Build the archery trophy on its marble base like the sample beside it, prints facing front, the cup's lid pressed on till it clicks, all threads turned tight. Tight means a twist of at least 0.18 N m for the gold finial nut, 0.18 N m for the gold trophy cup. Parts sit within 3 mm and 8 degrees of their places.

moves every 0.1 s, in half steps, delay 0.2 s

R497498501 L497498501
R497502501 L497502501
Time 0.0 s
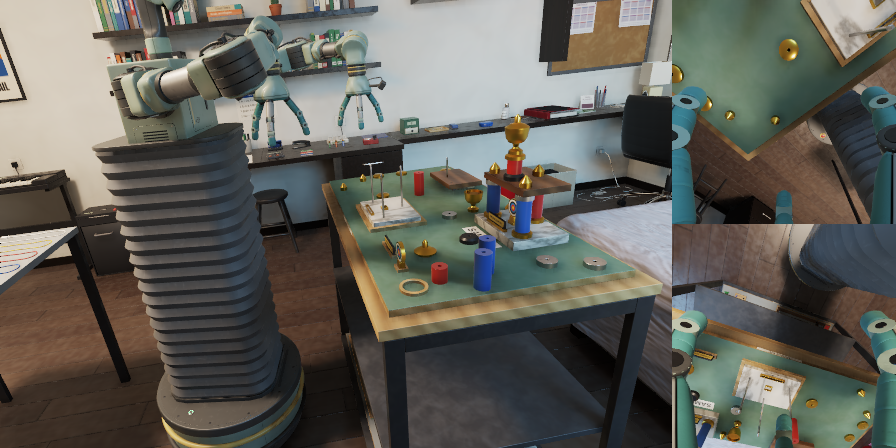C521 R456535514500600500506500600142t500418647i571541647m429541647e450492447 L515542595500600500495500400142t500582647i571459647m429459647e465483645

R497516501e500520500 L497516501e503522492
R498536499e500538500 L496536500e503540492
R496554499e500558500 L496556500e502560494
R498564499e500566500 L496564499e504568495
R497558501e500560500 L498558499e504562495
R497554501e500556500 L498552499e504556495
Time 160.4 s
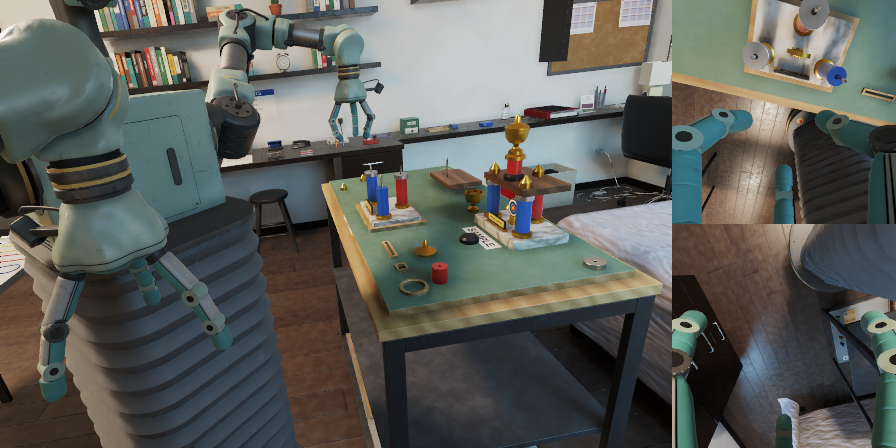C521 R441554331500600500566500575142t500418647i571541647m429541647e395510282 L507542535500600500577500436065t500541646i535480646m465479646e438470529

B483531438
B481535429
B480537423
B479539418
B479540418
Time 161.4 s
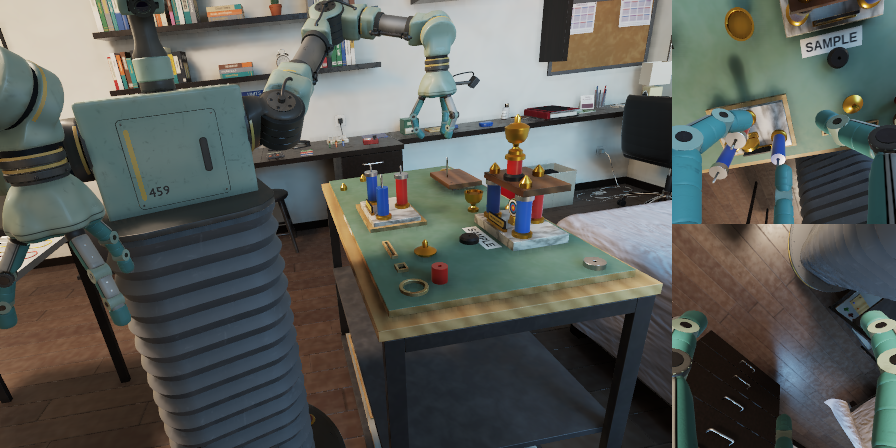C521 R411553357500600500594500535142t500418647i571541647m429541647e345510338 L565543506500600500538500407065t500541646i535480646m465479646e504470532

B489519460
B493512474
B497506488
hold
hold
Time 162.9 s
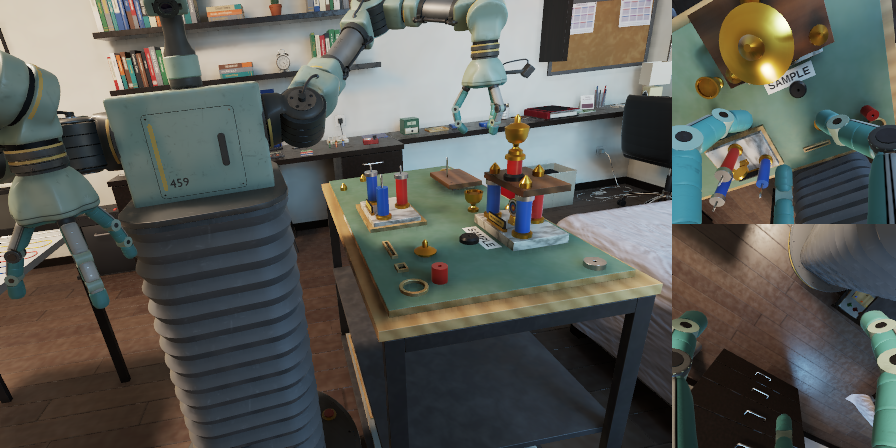C521 R405553367500600500598500521142t500418647i571541647m429541647e337510355 L580536480500600500523500403065t500541646i535480646m465479646e526469522

L528568400
L534586412
L538594420
L546596427
L553598432
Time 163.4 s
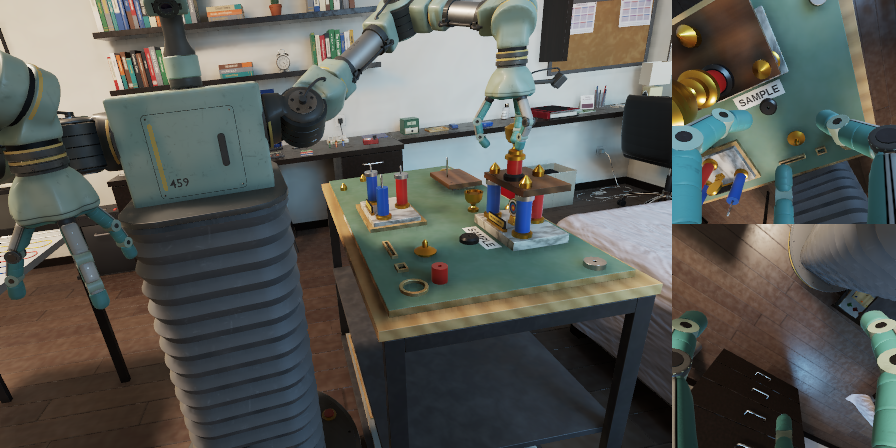C521 R405553367500600500598500521142t500418647i571541647m429541647e338510355 L587546458500600500524500403065t500541646i535480646m465479646e543476510

L561598439
L566598443
L572596450
L575594453
L579592459
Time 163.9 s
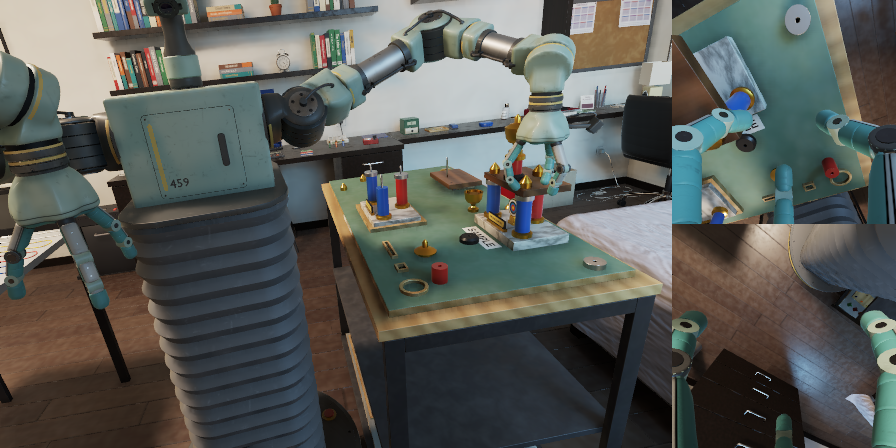C521 R405553367500600500598500521142t500418647i571541647m429541647e337510355 L599567444500600500524500403065t500541646i535480646m465479646e558491496

L580590461
L576582468
L567572474
L552556481
L539542487
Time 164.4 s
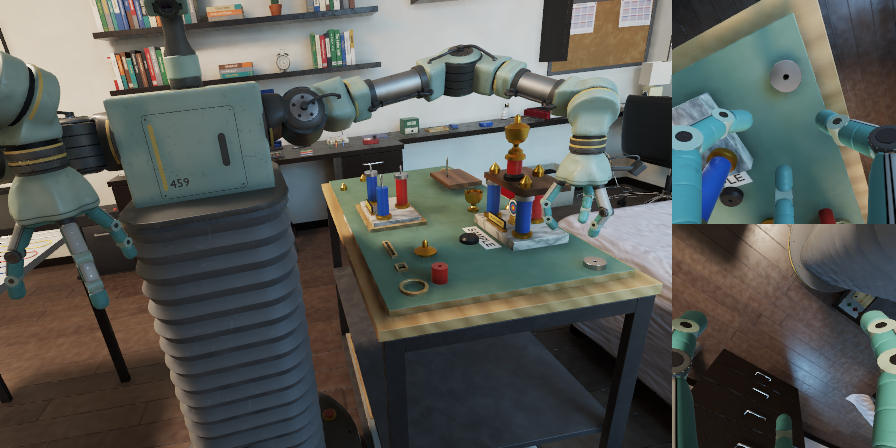C521 R405553367500600500598500521142t500418647i571541647m429541647e337510355 L616587435499600500523500403065t500541646i535480646m465479646e566512481

L522522493
hold
hold
L497496503
hold
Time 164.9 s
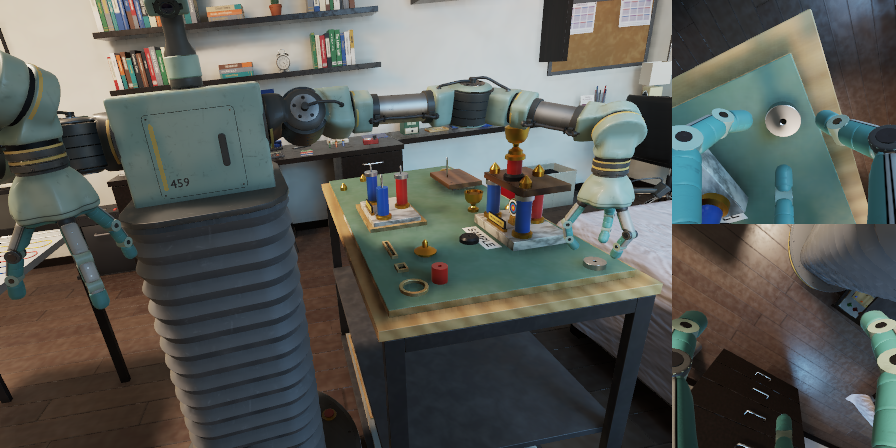C521 R405553367500600500598500521142t500418647i571541647m429541647e337510355 L623594433500600500524500403065t500541646i535480646m465479646e567522475

hold
L497514503t500495500i496502500m504503500
L497528503
L497542503
L497542501t500496500i496502500m504502500
L497536501t500496500i496502500m504502500
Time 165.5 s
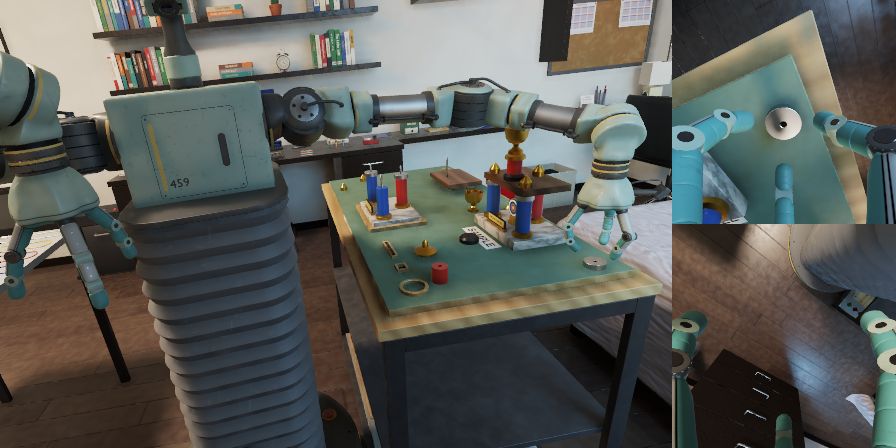C521 R405553367500600500598500521142t500418647i571541647m429541647e337510355 L623597433500600500524500403058t500537646i532481646m468481646e567524474

L497526503t500496500i496502500m504502500
Lt500496500i497502500m504502500
Lt500496500i497502500m504502500
Lt500496500i497502500m504502500
Lt500496500i497502500m504502500
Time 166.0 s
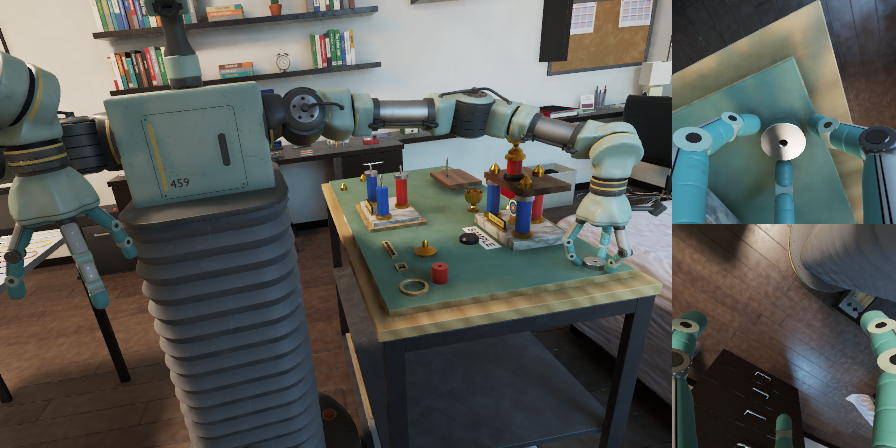C521 R405553367500600500598500521142t500418647i571541647m429541647e337510355 L623604433500600500524500403047t500531646i528484646m472484646e567527473

Lt500496500i497502500m504502500
L497498501t500496500i497502500m504502500
Lt500501500i497502500m499500500
Lt500499500i499501500m502501500
Lt500494498i494504498m507504498
Lt500489496i489506495m513507495
Lt500489496i487508494m514509494
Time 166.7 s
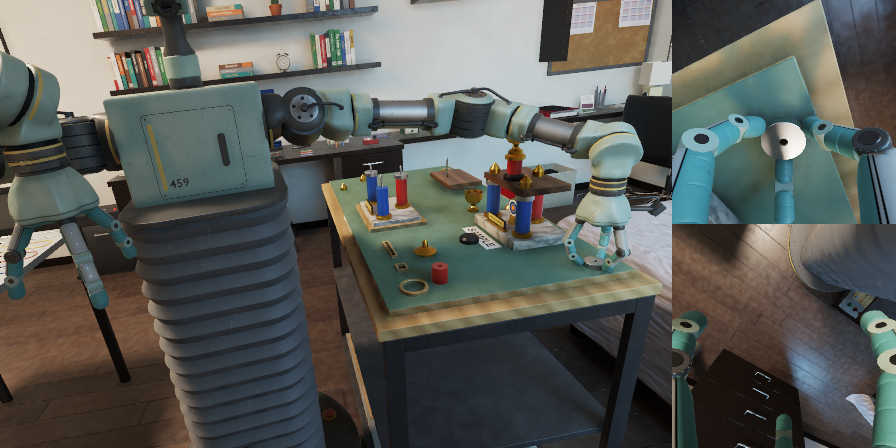C521 R405553367500600500598500521142t500418647i571541647m429541647e337510355 L623604433500600500524500403039t500526647i524486646m475486646e567527473

hold
L497484501i488507495
L497460501
L497424501
L497390503
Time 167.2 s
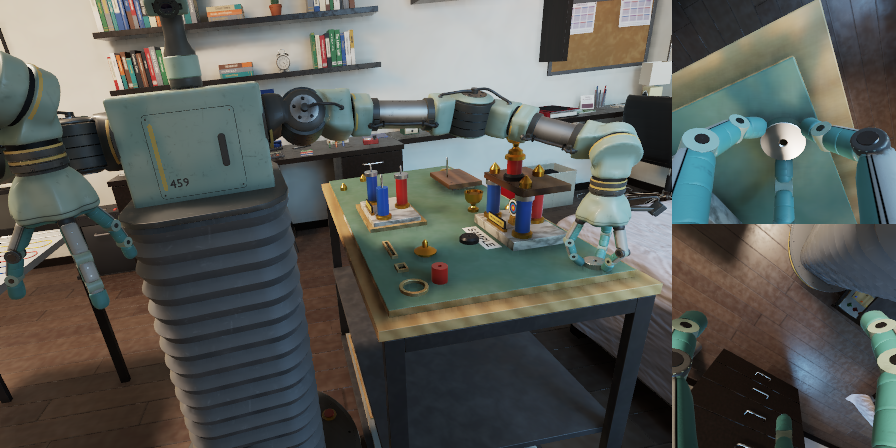C521 R405553367500600500598500521142t500418647i571541647m429541647e337510355 L623602433500600500523500403037t500525646i523487646m477486646e567527473

L494368504
L494356504
L494356504
L495364502
L497378503
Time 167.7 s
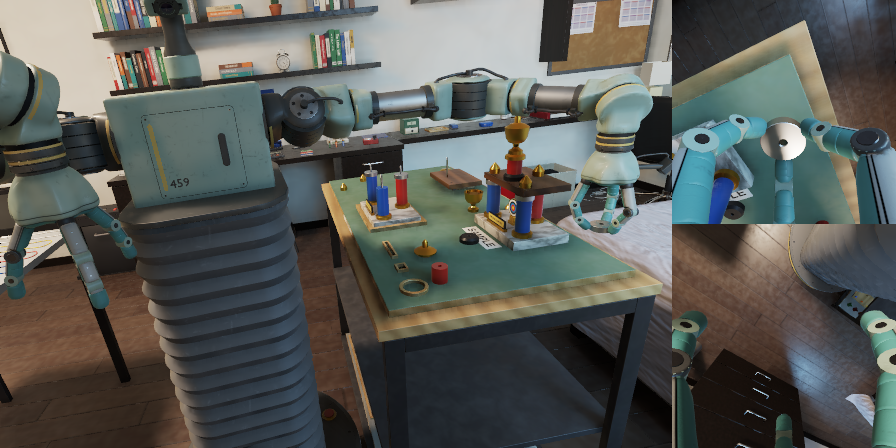C521 R405553367500600500598500521142t500418647i571541647m429541647e337510355 L623577433500600500523500403037t500525646i523487646m477486646e567518477

L495410502
L493442502
L492464504
L494472504
L494472504
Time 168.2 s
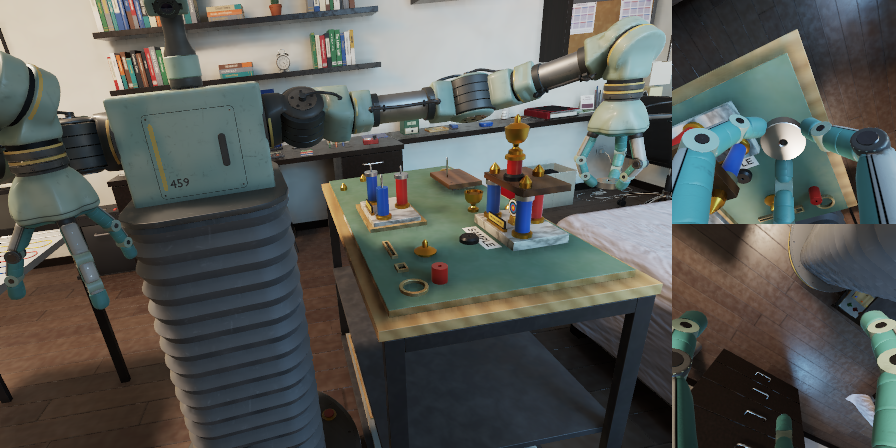C521 R405554367500600500598500521142t500418647i571541647m429541647e337510355 L623559432500600499523499403037t500525646i523487646m477486646e568519473

L495472502
L496470500
L497470503
L497470501
L497470503
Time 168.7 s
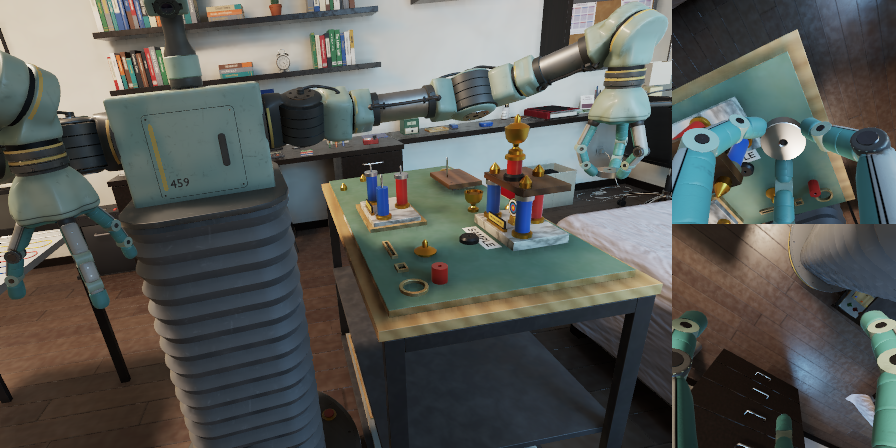C521 R405553367500600500598500521142t500418647i571541647m429541647e337510355 L623553433500600500523500403037t500525646i523487646m477486646e568517471

L497468501
L497462501
L497458501
L497454503
L497452503
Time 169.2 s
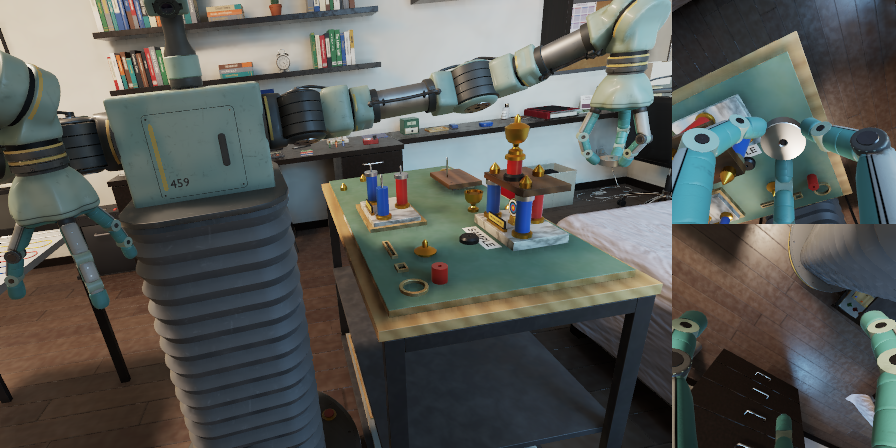C521 R405553367500600500598500521142t500418647i571541647m429541647e337510355 L623547432500600500523500403037t500525646i523487646m477486646e568512470

L495450502
L497450503
L496440505
L494430504
L494438504
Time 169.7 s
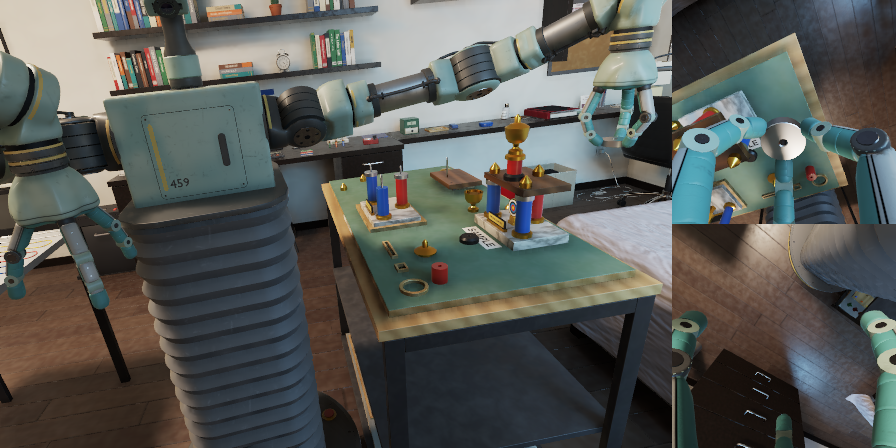C521 R405553367500600500598500521142t500418647i571541647m429541647e337510355 L623538433500600500524500403037t500525646i523487646m477486646e567504467

L495460502
hold
hold
hold
B498500502
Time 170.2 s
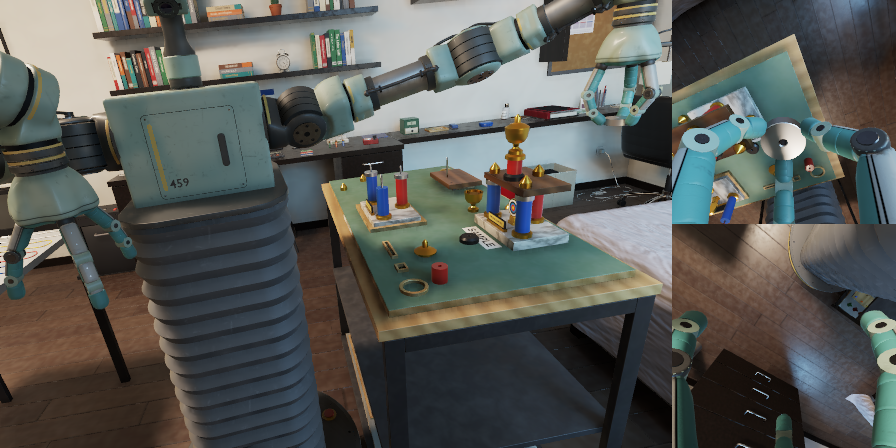C521 R405554367500600500598500521142t500418647i571541647m429541647e337510355 L623530433500600500523500403037t500525646i523487646m477486646e566498464

B491500508
B478501518
B464501530
L493494519 B451501541
B442501549
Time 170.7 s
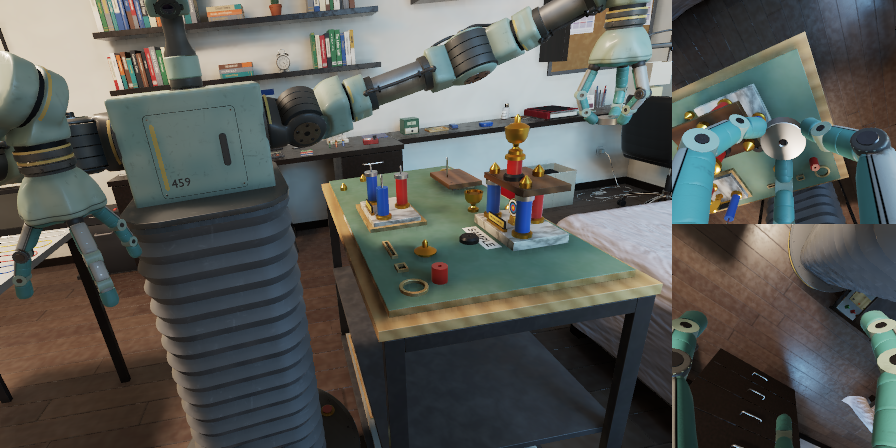C521 R408554372500600501597500525142t500418647i571541647m429541647e341510359 L623530447500600501528501404037t500525646i523487646m477486646e564498479

B435501554
B432501557
B432500558
B435500556
Lt500490496i487506495m512509495 B440500551
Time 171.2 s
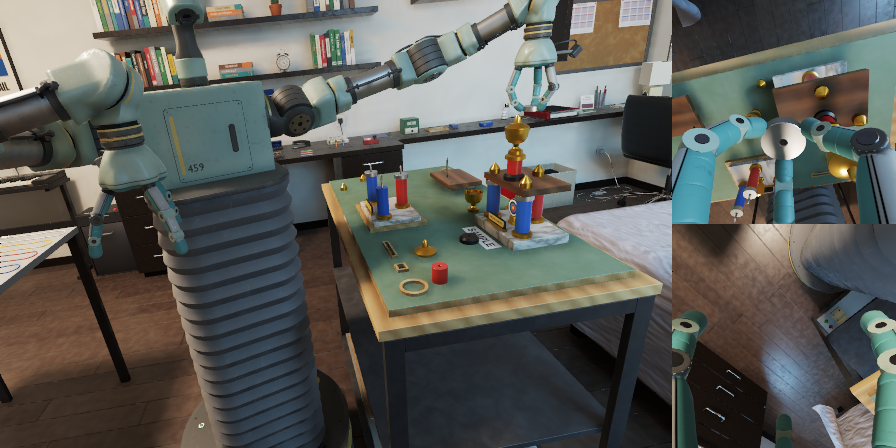C521 R416553404500600500590500543142t500418647i571541647m429541647e353510377 L614530518500600500545500411036t500525646i523487646m477486646e551498535

B449501543
B460501534
B473501523
B486500512
hold
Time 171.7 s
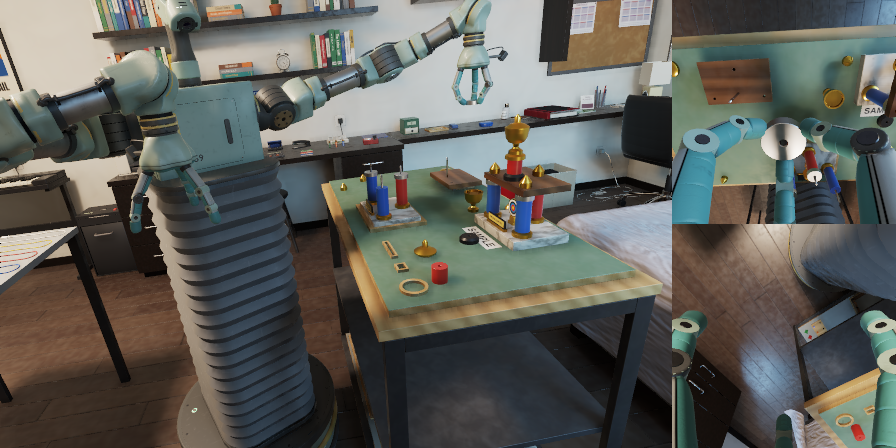C521 R418553427500600500584500555142t500418647i571541647m429541647e360510391 L598530568501600499557499418036t500525646i522486646m476487646e534498575

hold
hold
hold
Li489507495m514507494
hold
